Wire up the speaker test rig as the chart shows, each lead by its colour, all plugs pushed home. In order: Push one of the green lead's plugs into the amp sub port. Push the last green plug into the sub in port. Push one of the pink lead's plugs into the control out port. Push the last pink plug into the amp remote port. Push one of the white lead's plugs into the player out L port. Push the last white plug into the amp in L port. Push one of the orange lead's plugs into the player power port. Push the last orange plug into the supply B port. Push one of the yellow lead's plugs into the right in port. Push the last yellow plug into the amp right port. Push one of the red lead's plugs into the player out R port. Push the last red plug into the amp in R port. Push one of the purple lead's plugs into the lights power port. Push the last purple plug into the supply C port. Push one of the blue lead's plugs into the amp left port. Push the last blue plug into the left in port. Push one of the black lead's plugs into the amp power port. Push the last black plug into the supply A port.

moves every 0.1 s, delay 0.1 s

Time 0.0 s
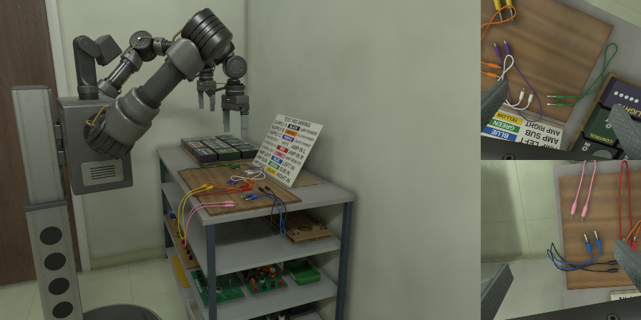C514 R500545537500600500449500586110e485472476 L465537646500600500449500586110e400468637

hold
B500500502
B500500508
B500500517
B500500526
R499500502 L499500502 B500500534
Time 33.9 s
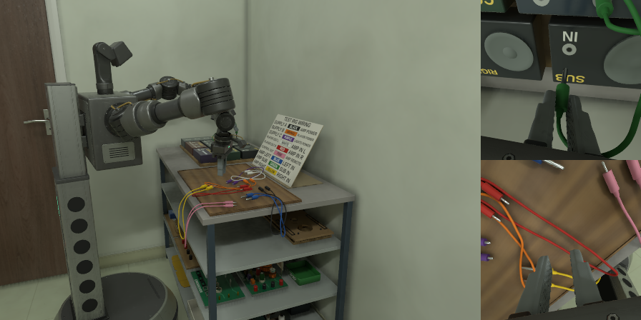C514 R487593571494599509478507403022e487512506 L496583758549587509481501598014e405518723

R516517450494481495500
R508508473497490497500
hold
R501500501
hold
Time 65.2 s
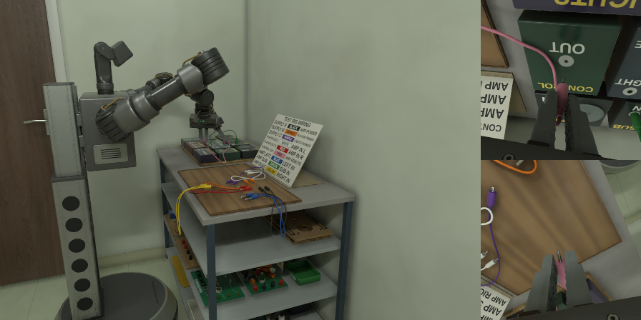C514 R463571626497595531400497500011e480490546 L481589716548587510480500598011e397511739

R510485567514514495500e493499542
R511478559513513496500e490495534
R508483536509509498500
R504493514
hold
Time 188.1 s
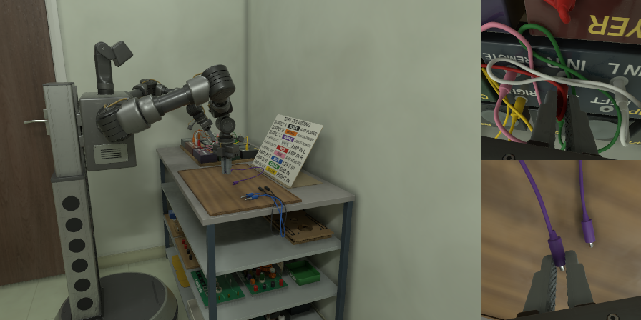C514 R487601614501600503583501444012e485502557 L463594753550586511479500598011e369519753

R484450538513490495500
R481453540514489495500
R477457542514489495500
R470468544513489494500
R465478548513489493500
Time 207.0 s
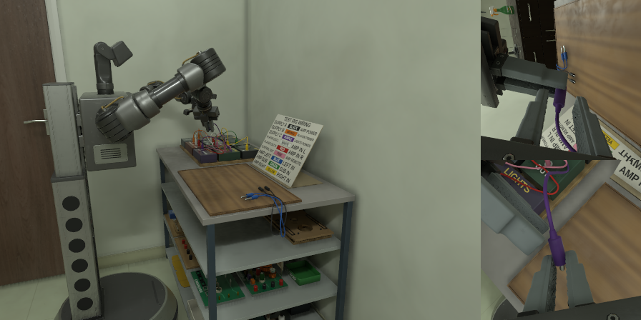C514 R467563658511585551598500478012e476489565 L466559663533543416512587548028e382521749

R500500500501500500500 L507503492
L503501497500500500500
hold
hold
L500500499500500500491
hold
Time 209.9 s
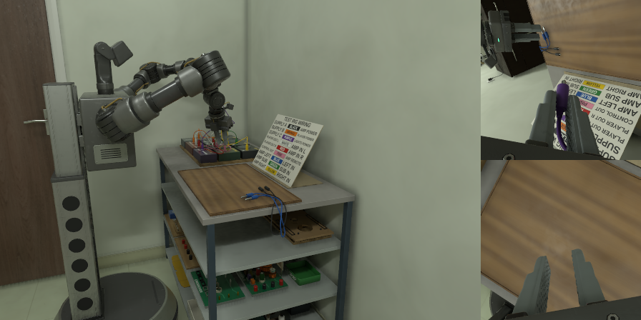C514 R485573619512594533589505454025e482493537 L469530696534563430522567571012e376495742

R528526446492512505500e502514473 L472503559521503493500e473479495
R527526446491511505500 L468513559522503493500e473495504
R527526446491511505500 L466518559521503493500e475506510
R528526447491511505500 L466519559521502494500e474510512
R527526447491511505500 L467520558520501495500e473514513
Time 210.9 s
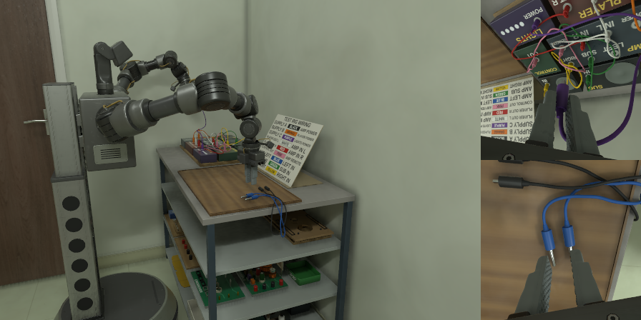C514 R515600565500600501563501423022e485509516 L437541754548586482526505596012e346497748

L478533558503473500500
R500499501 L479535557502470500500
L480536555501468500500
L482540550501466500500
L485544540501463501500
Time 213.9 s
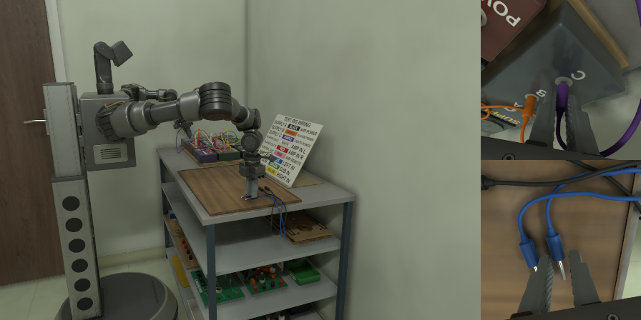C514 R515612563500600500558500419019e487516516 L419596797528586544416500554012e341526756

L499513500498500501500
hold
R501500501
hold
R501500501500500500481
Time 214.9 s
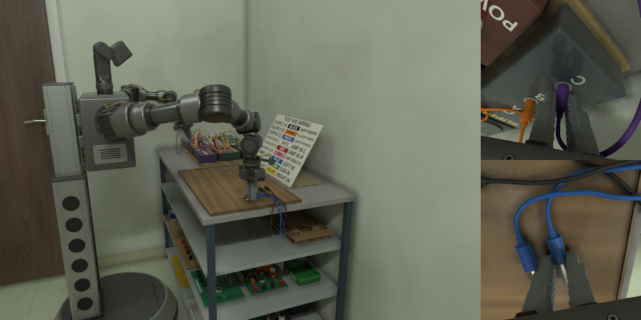C514 R515614563500600500558500419014e487518516 L419598797528585544416500554012e341527756

L500498499
L500497499
L500497499
hold
hold
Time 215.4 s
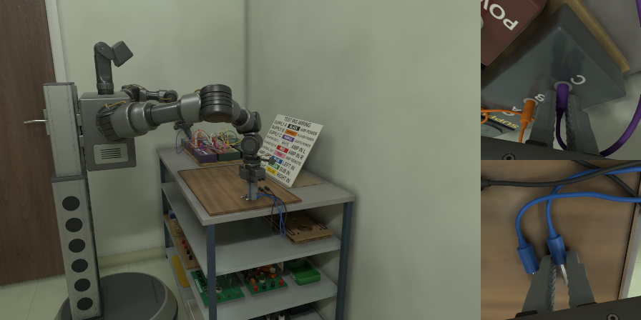C514 R515614563500600500558500419014e487518515 L419598797527586543416500554012e341527756

L500497499500500500510
L500497499500500500509
hold
hold
R500497500 L498497498
R500481501e496485499 L493486491
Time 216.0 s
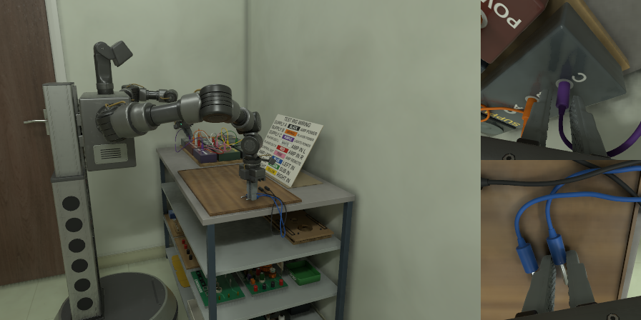C514 R515614563500600500558500419014e487517516 L419597797527586542416500554021e342526756

R500464500 L487471483
R499454499 L484459478
R498454499 L484455478500500500505
R499463500501500499500 L489459481e492485497
R500472501501500498500 L493465486e495474495
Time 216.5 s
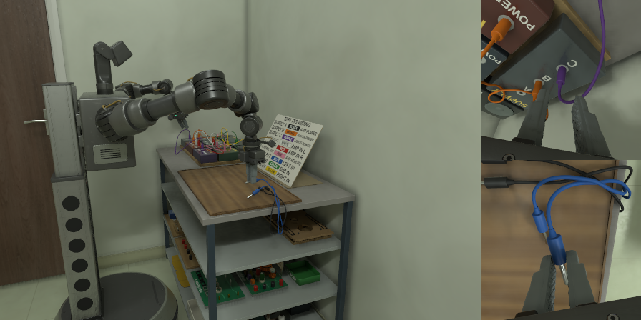C514 R515594563501600501558500419014e484507514 L413579787528586543416501554026e335524755

R500477500501500498500 L494468488499500501500e495468493
R499475500501500498500 L494467485498501500500e493467491
R498466500503501496500 L502468470494506498500e494474492
R497456501504500494500 L513471453488513496503e497484495
R496450501505500493500e477469486 L525482440483518494500e502497500
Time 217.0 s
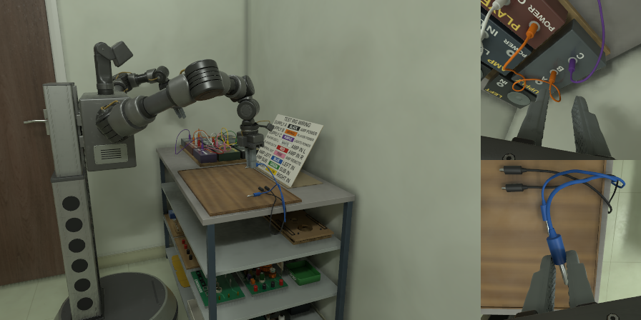C514 R515579563506600504558500418014e479500510 L413562776532588536419506559026e332511752

R496449501505500492500e475469486 L533494435480521493500
R496449501505500492500e476476484 L536502434478523493500
R496450501505500492500e478482485 L536502434478523492500e512510504
R496449501506500492500e476479487 L536501432478524492500
R496449500506500492500e473476489 L534500433477524492500
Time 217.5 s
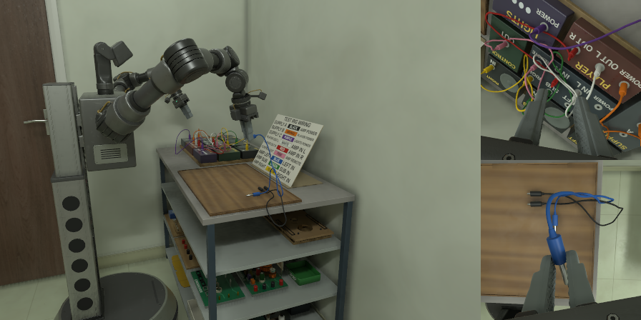C514 R512552564520597514558500419014e467486502 L431560743549586489449539576029e336510752

R496449500506500492500e474478490 L534499434477523491500
R496449501505500491500 L533499434477523491500
R496449501505500491500 L533498434478523491500
R497450501505500492500 L532498435478523491500
R498453501505500493500 L532498435477523491500
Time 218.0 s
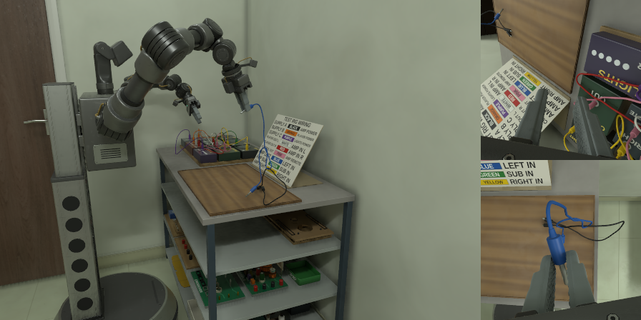C514 R510525564535591524558500419014e455476496 L449559710545565439488572568029e349513754

R498458501504500494500 L530498438478522492500e551518496
R498462501504500494500 L520499459485514494500e537515495
R498464501504500495500 L508500483493506497500e515508498
R496464501503500495500
R496463502503500494500e486487504
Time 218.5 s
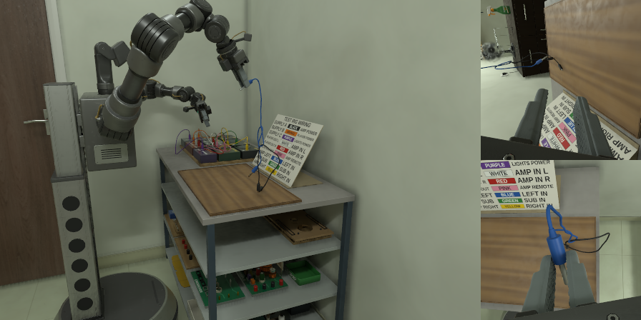C514 R509505564543585531558501419014e448471495 L460559689532544416511586549029e369519753

R498464502503500494500e486488504
R499465501504500495500e487489505
R499465500504500495500 L501500499
R499466500503500495500
R498477501502500497500
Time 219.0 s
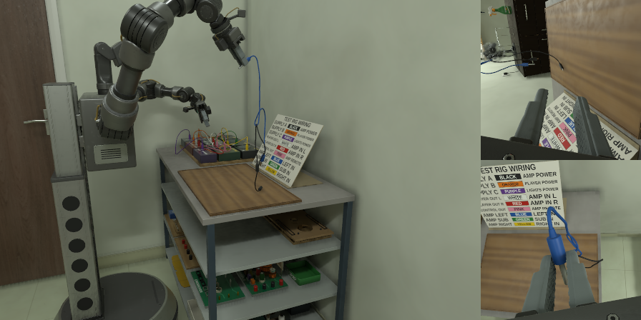C514 R508486565551578537558500419014e441465498 L460559689532543416511587549029e369519753

R499491501
hold
hold
R500500499500500499500
hold
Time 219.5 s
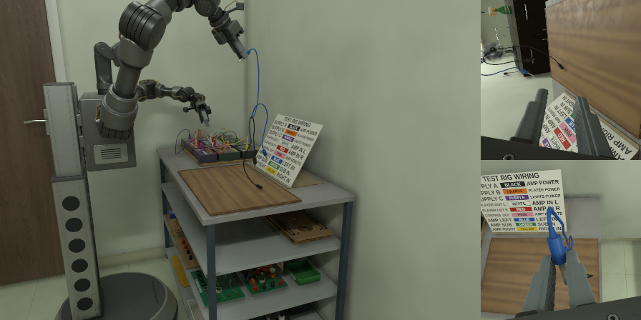C514 R508482565552577538558501419014e439463499 L460559689532543416511587549029e369519753

hold
L499499500
hold
hold
hold
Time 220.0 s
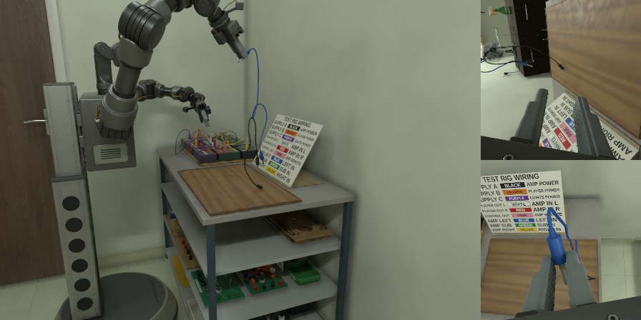C514 R508482565552577537558500419014e439463499 L460558689532543416511587549029e368519753

hold
hold
hold
hold
hold
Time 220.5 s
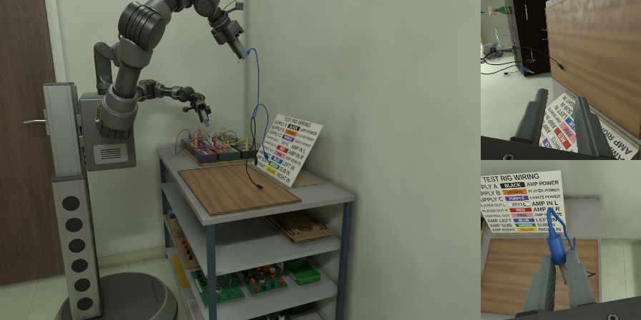C514 R508482565552577537558500419014e439463499 L460558689532543416511587549029e368519753

hold
hold
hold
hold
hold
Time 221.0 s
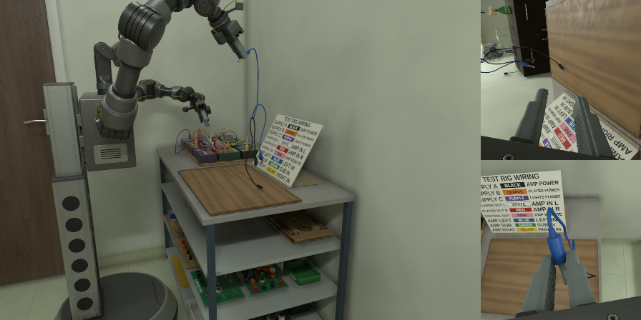C514 R508482565552577537558500419014e439463499 L460558689532543416511587549029e368519753

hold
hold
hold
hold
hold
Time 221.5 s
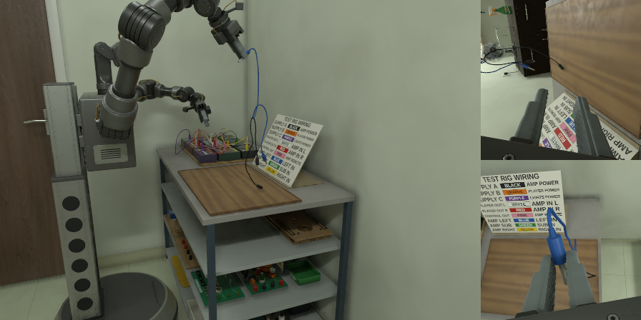C514 R508482565552577537558500419014e439463499 L460558689532543416511587549029e368519753

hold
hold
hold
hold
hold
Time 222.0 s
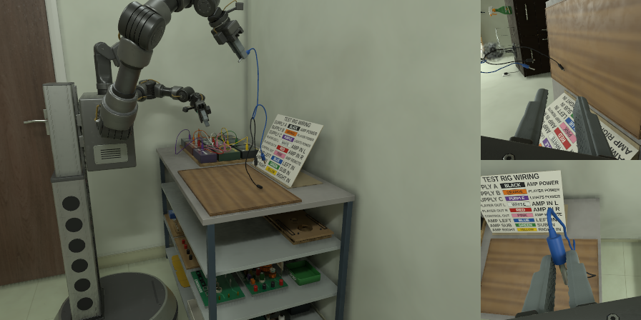C514 R508482565552577537558500419014e439463499 L460558689532543416511587549029e368519753

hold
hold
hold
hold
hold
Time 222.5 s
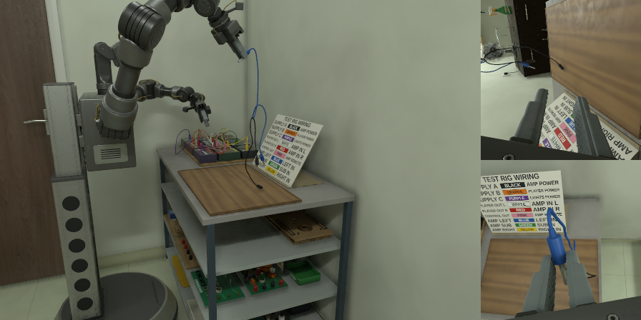C514 R508482565552577537558500419014e439463499 L460558689532543416511587549029e368519753

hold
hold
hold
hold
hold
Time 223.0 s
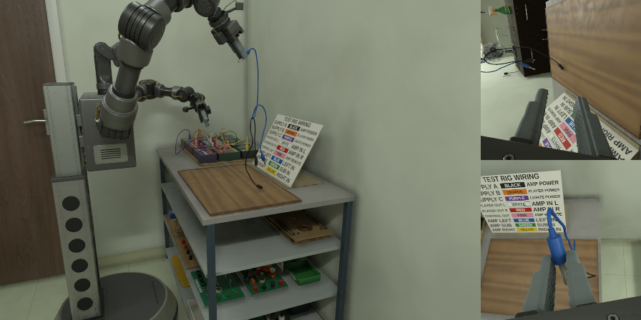C514 R508482565552577537558500419014e439463499 L460558689532543416511587549029e368519753

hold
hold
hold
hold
R496497509500495500500 L507491486503501492500
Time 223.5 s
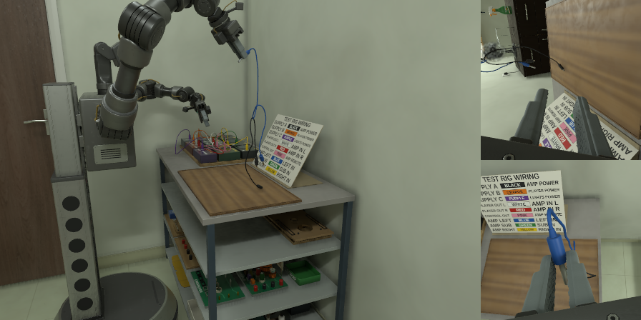C514 R508482565552577537558500419014e439463499 L460558689532543416511587549029e368519753

R491495518500490500500 L514481472506503485503
R489494522500488500500 L518476465508505481500
R490494521500488500500 L518476465508505481500e519483490
R490494521501488500500 L518475465507504481500e520482488
R489494521501488500500 L518476466507504481500
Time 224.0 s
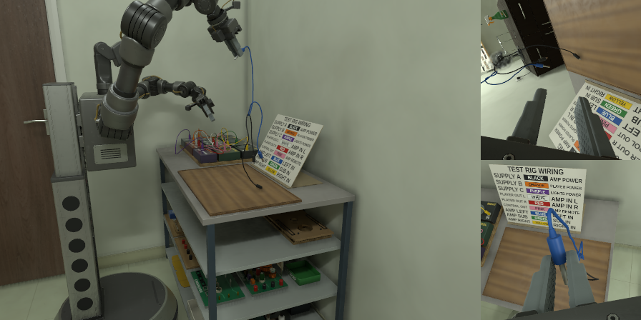C514 R503479574545577546572500430014e440462502 L468548675538544419537573557032e375514750

R489493522500488500500 L518476466507504481500
R489493522500488500500 L517476465507505481503
R489494522500488500500 L517476466507504481500
R489494521500488500500 L518475465507504481500e521481481
R489493521501488500500 L518475465508504481500
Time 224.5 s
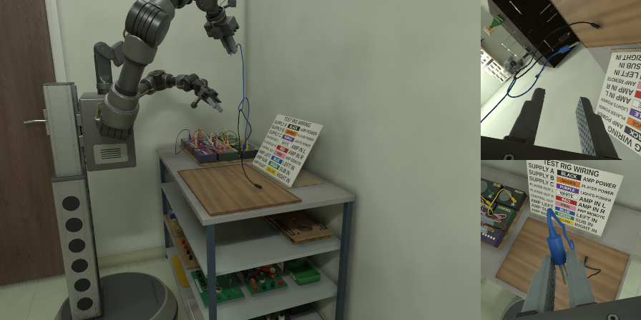C514 R497476585534577554585500447014e441461506 L478536657546541421562548562035e387506743

R489493520501488500500 L517475465508504481503
R489493520500488500500 L517475465507504481500
R489494520500489500500 L518476466507504481500e521484477
R493496513500493500500 L518476466507505481500e520483475
L516477467507504482500e518484475
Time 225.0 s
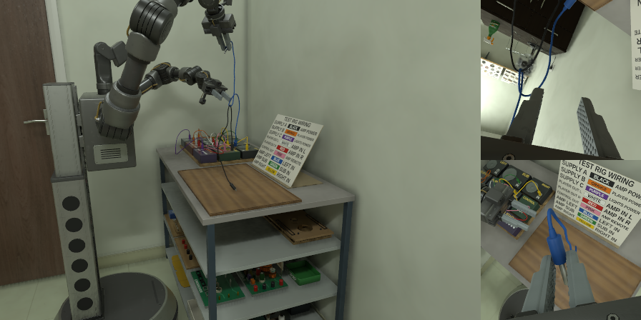C514 R491473596522577560594500466014e442459513 L488523639553536423578514561038e398497732

R500500499 L510485479504502489500
R500500499501500500500 L503493492502501495503
L500499501500500499500
R499499502
hold
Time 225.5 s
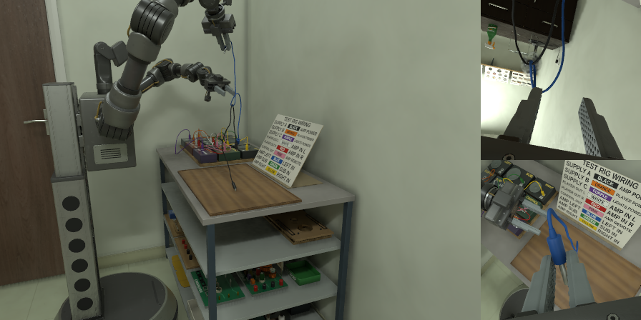C514 R491473596521577561594500467014e443459513 L492518632555533423581500558041e403493726

hold
hold
hold
hold
hold
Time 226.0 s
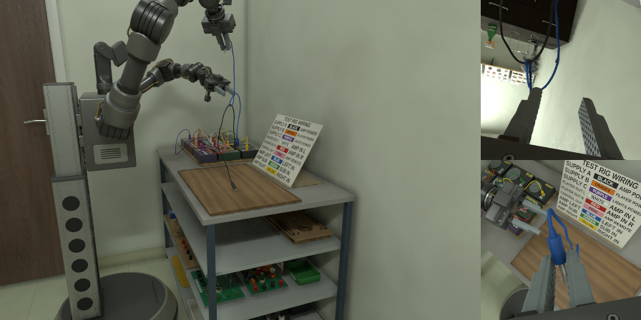C514 R491473596521577561594500466014e443459513 L492518632555533423581500558041e403493726

hold
hold
hold
hold
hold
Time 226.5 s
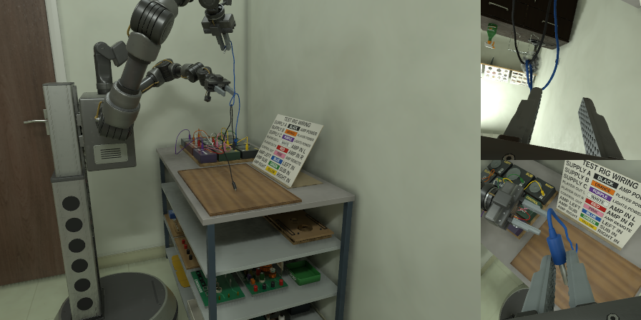C514 R491473596521577561594500466014e443459513 L492518632555533423581500559041e403493726

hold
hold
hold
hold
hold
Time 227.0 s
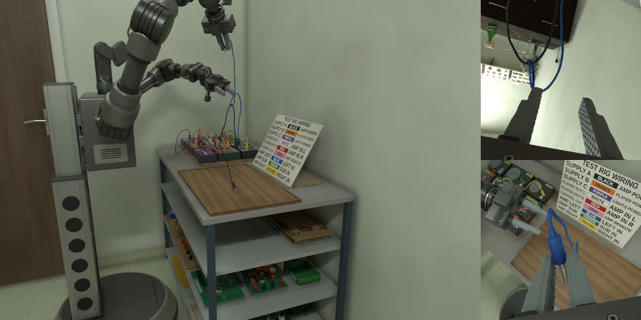C514 R491473596521577561594500466014e443459513 L492518632555533423581500559041e403493726

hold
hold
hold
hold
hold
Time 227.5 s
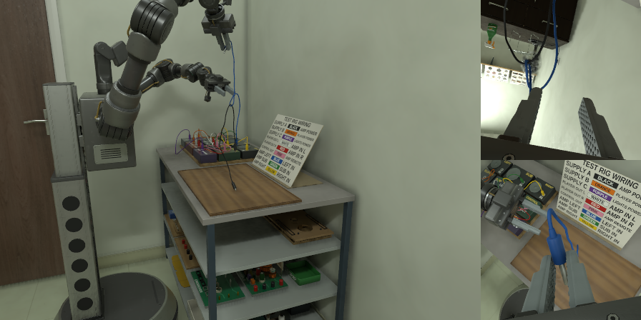C514 R491473596521577561594500466014e443459513 L492518632555533423581500559041e403493726

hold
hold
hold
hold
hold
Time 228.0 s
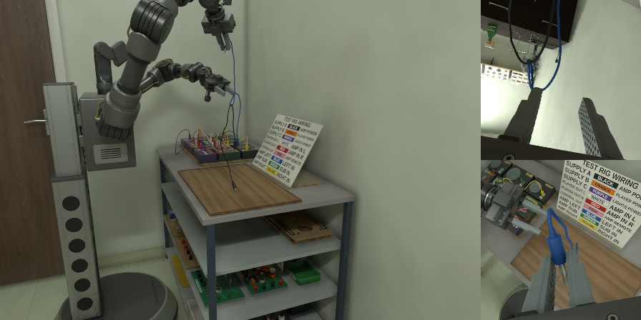C514 R491473596521577561594500466014e443459513 L492518632555533423581500559041e403493726

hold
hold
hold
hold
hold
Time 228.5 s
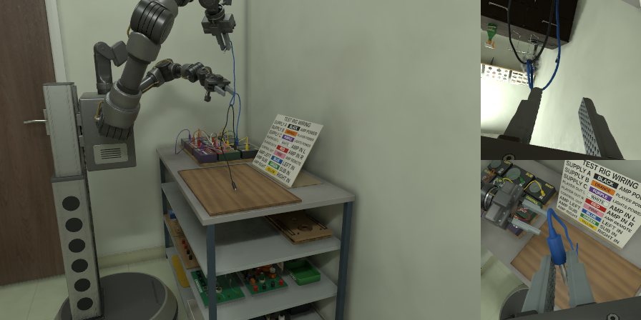C514 R491473596521577561594500466014e443459513 L492518632555533423581500559041e403493726

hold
L507505485500500500490
L515511470500500500482
L519515461e529503470
L519514462500500500495
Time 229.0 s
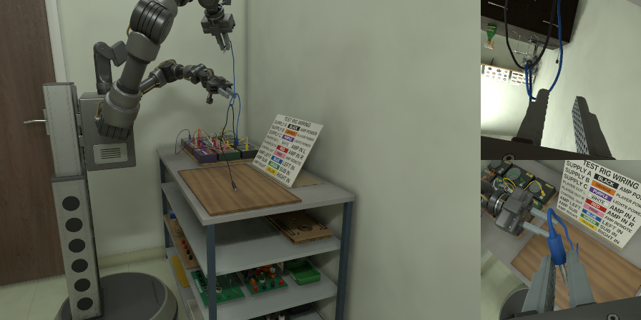C514 R491473596521577560594500466014e443458513 L496521625555533423581500558023e408494722

L516511469
L513509477
L512507482
L511507483
L507505488
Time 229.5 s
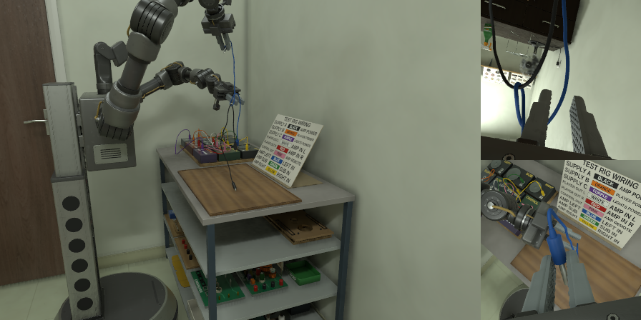C514 R491473596521577561594500466014e443459513 L504526611555533423581500558022e420497709

hold
hold
L499499502500500500478
hold
hold
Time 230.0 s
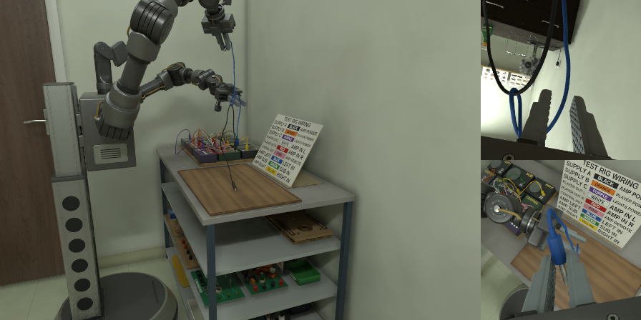C514 R491473596521577561594500466014e443459513 L506527609555533423581500558021e422498707

hold
L500500499
hold
hold
hold
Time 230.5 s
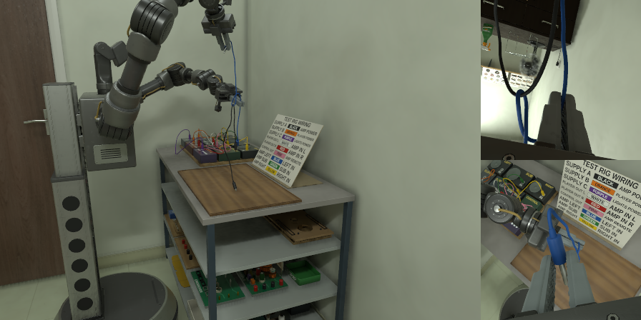C514 R491473596521577561594500466014e443459513 L506527609555533423581500558003e422498707

hold
hold
hold
hold
hold
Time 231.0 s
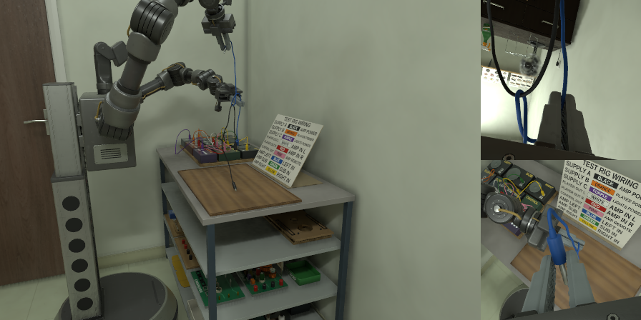C514 R491473596521577561594500466014e443459513 L506527609555533423581500558003e422498707

hold
hold
hold
hold
hold
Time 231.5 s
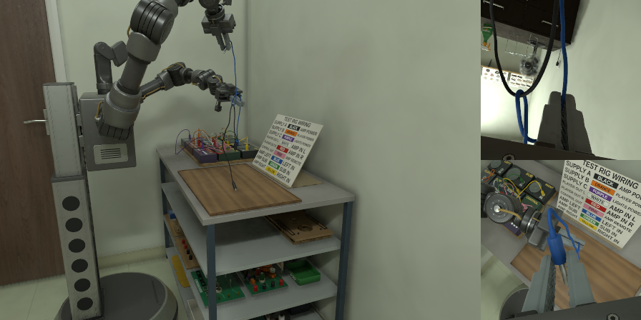C514 R491473596521577561594500466014e443459513 L506527609555533423581500558003e422498707

R501501492 L500493502e497494500
R502503483 L501486504499499499500e495492501
R502504477 L502483504e495492501
R501504477 L501484503499500499500e496494501
R502504478 L502483504499500499500
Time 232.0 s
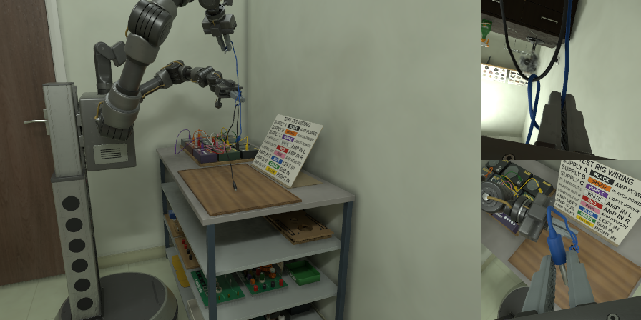C514 R492474589521576561594500466014e442460509 L506522610556532423581500559003e421495707

R502504479 L502483505499499499500
R502504479 L502483505499499499500
R502504478 L501484505
R502504478 L501484504499500499500
R502504479e492502489 L502483505498499499500
